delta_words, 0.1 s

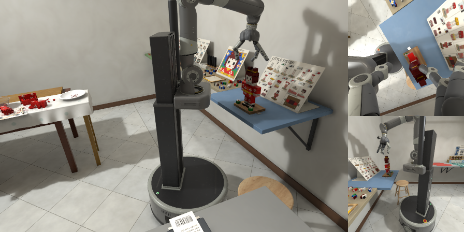R 428 321 1391, -7 98 17, 98 10 -19, 69, tips 0 -47 176, 30 123 158, 0 45 178, -30 124 157. Base. Camera 1427, -3 45 89, 100 7 0

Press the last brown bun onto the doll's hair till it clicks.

R left 15 down 3 away 18 ccw 17 tipright 3 open 1t500500500i500501499m500500500r500500500 B500500500
